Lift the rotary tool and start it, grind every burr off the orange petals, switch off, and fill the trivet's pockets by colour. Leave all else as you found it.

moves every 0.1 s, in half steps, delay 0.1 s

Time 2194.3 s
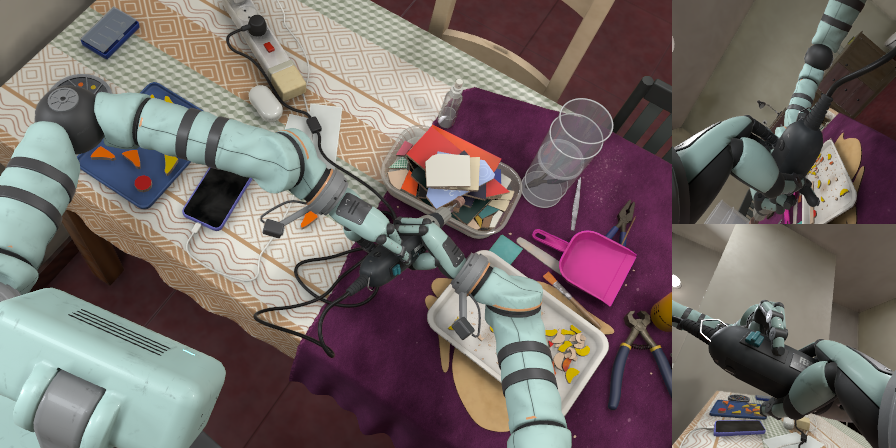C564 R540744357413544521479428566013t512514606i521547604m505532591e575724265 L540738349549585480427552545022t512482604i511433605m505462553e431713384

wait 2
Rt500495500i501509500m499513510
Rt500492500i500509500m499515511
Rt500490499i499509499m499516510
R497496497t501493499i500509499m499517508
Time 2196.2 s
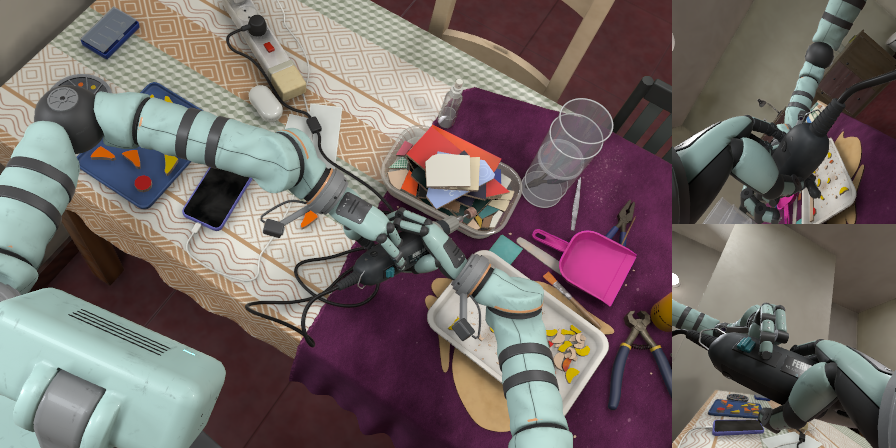C564 R540744357414545523479427565041t512507603i524562604m503559604e576724263 L540738350548585480427552544022t510484604i523437606m505462553e431713384

R499494498502510487500 Lt506466488
R499492496502510487500
R502494496504512486500t500501500
R502494496504512486500t499502499
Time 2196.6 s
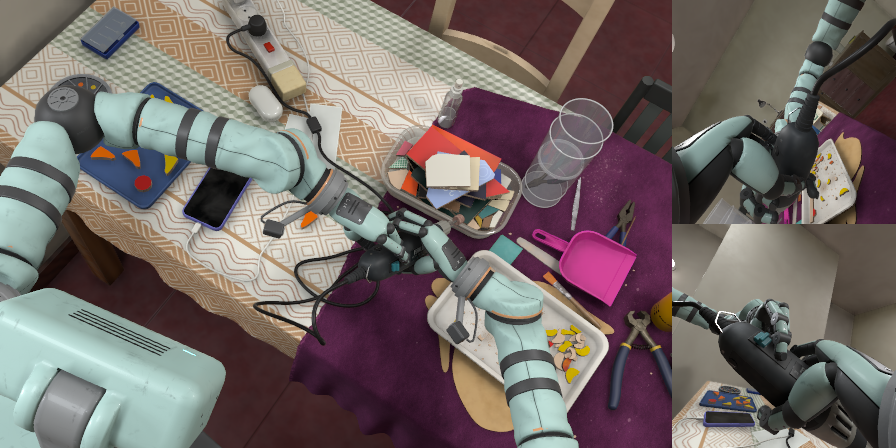C564 R541744357419551529478428566041t513507602i524562604m503559604e578722260 L540738349548585480427552544023t512484604i512435605m505462553e431713384

R502494496502512487500 Lt502464486
R500494497502512487500t498502499
R500494497503512485500t498502499
R500494497502510487500 Lt502465487
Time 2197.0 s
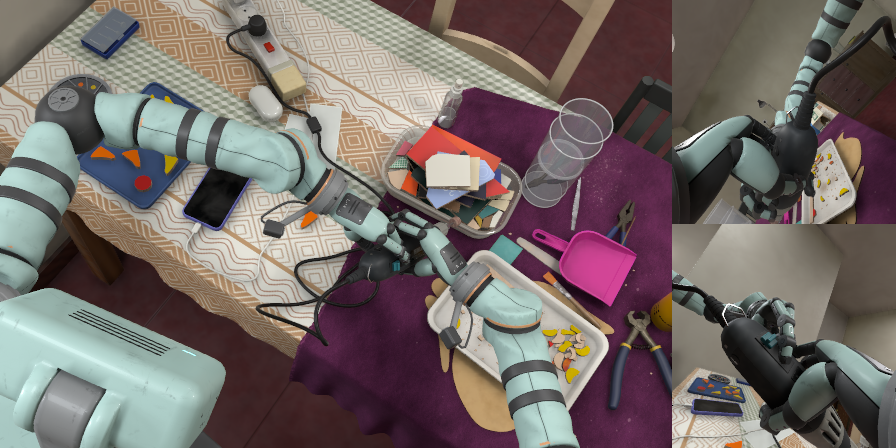C564 R542743357429559539477428566039t512509601i524562604m503559604e580720255 L540738349549585480427552544023t513484604i511435605m505462553e431713384

R500494497502510490500t499502499
R500496497502506493500t500502499
hold
Rt501502499
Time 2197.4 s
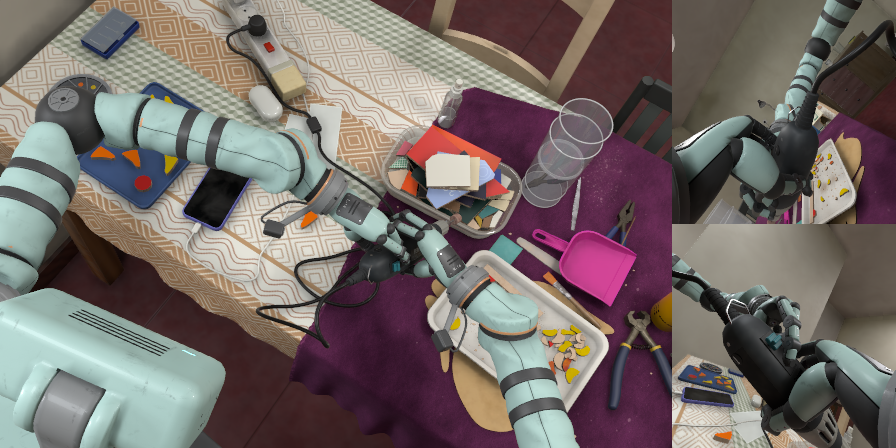C564 R542743357435562544477429566038t512510600i524562604m503559604e580719253 L540738349549585480427552544023t513484604i511435605m505462553e431713384

hold
Rt501501500i499499501m501499501
Rt502503502i494492501m501494501
Rt501513502
Rt499513501i496495501
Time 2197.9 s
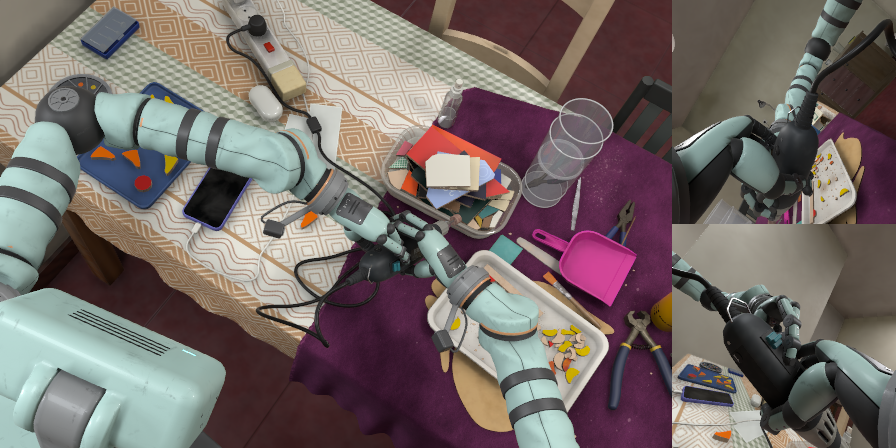C564 R542744357435562544476429566036t513510601i522560605m503558605e580719253 L540738349549585480427552544023t513484604i511435605m505462553e431713384

Rt497512499 Lt500465487i505531490
Rt497508499i499499501
Ri499496500
Rt501506499i499494499
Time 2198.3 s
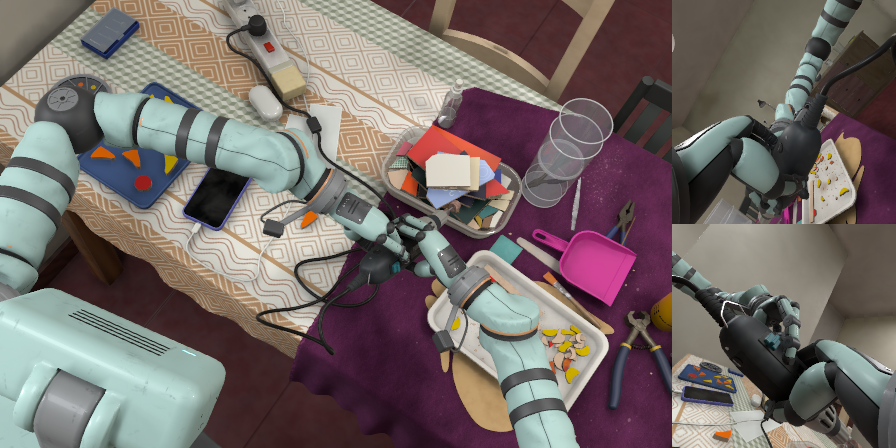C564 R543743357435562544476429566026t509517603i518557606m504553605e580719253 L540738350549585480427552544023t512484604i511435605m505462553e431713384

Rt503506499i500492498
Rt505506499i500491497
Rt506507499i500492496
hold
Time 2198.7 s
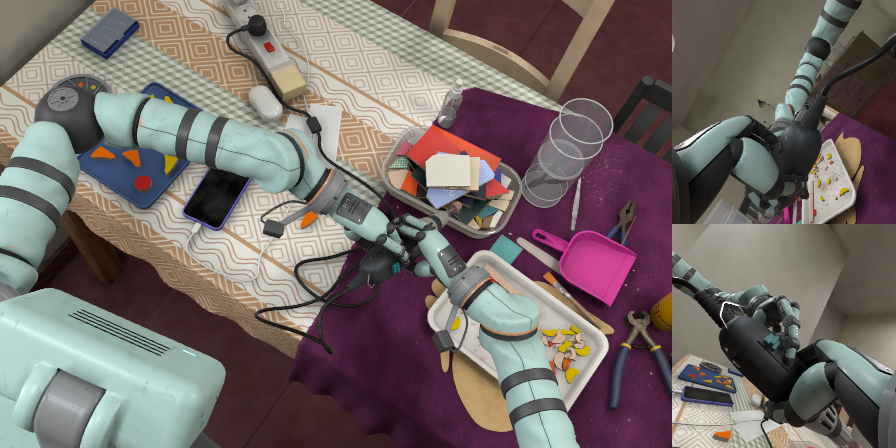C564 R543743357435562544476429566025t511516603i518553605m504553605e580719253 L540738349548585480427552544023t512484604i511435605m505462553e431713384

hold
hold
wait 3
Lt500478495i503519496
Lt500496500i501503500
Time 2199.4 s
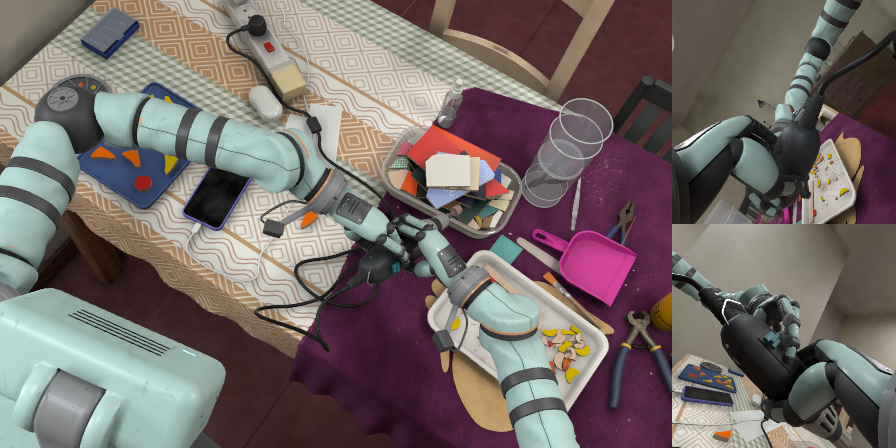C564 R543744357435563544476429566024t513516603i517552603m504553605e580719253 L540738349548585480427552544023t512484604i511435605m505462553e431713384

Lt500501500i500499500
Lt500501500i500499500
Lt500501500i500499500
Lt500502500i500498500
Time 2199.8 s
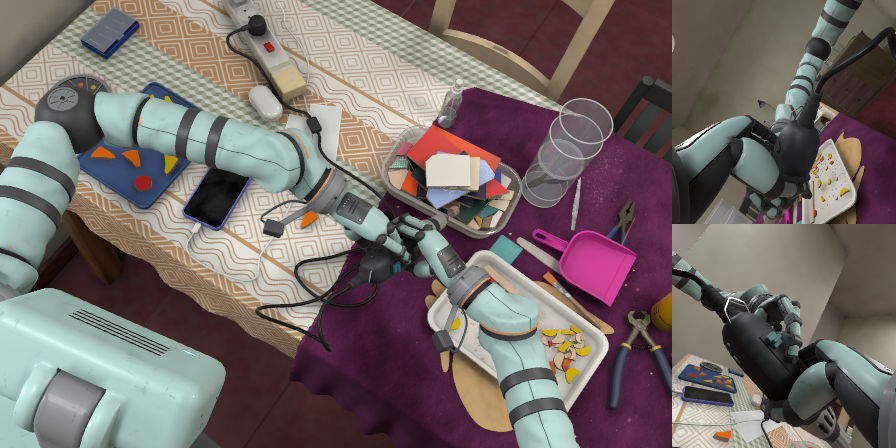C564 R542744357435562544476429566025t514515603i517552603m504553605e580719253 L540737349549585480427552544027t512487605i511432605m505462553e431713384

Lt500509499i500493500m500501503
Lt501512500i501488500m500501506
Lt501514500i501487500m500501506
Lt500509500i501492500m500500505
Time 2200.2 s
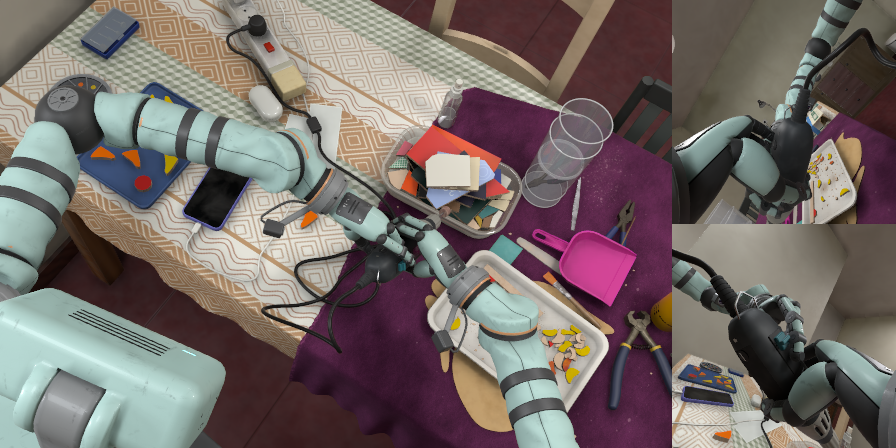C564 R542744357435562544476429566025t514515603i517552603m504553605e580719253 L540737349549585480427552544040t512496605i512423606m505463557e431713384

Lt500504500m500500504
Li500501500
Lm500500503
hold
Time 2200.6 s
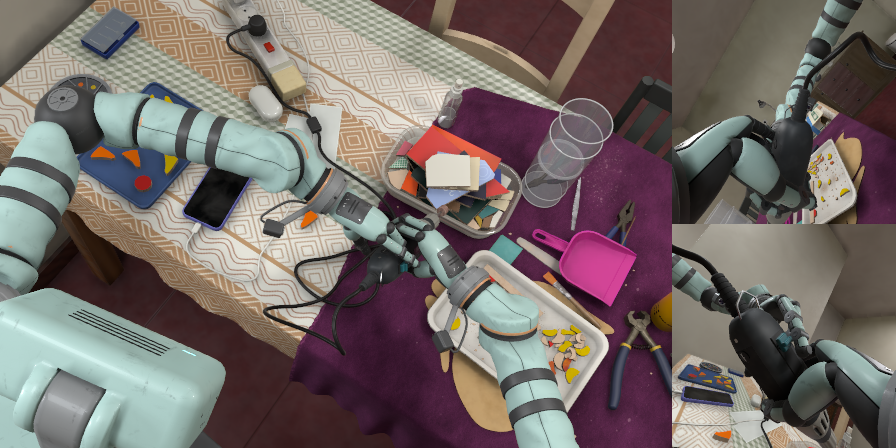C564 R542744357435562544476429566025t514515603i517551603m504553605e580719253 L540737349549585480427552544049t513502605i512418605m505464561e431713384

Lm500499502
Li501501500
hold
hold
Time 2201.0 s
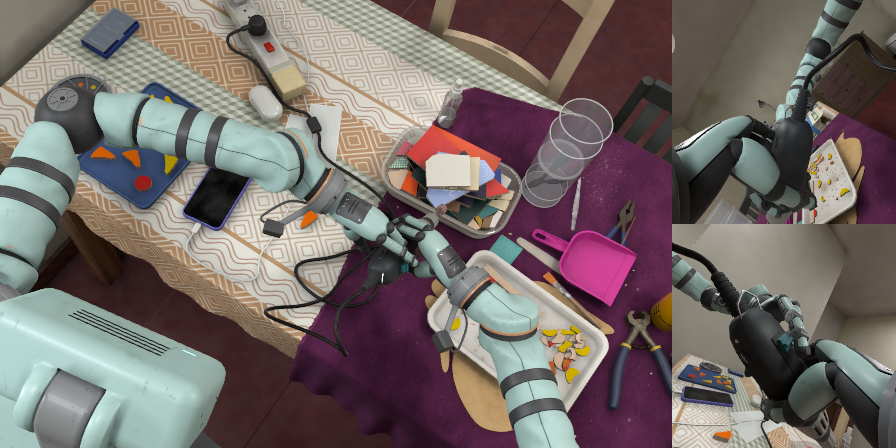C564 R542744357435562544476429566025t514515603i518551603m504553605e580719253 L540737349549585480427552544049t513502605i512419605m505463563e431713384

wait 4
L496494498
L493488498
L487480500
L483470504m500500499
